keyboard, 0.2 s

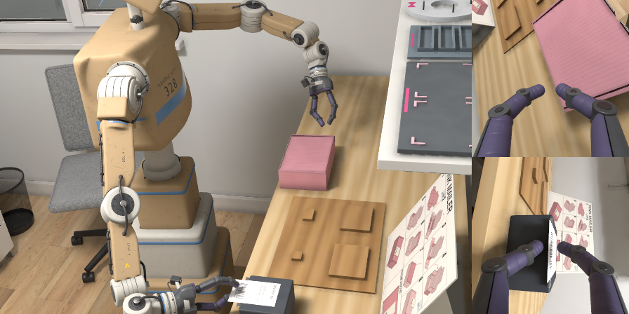R -121 1063 1105, 93 13 34, 15 -99 -4, 17, tips 0 -17 146, 0 16 147. L 189 999 1785, 3 75 -66, -73 46 50, 13, tips 0 15 146, 0 -15 147. Base. Camera 1140, -6 53 85, 99 11 0

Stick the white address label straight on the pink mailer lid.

R> d2 f1 w1 x9 thumb 0 3 0 index 0 -3 0
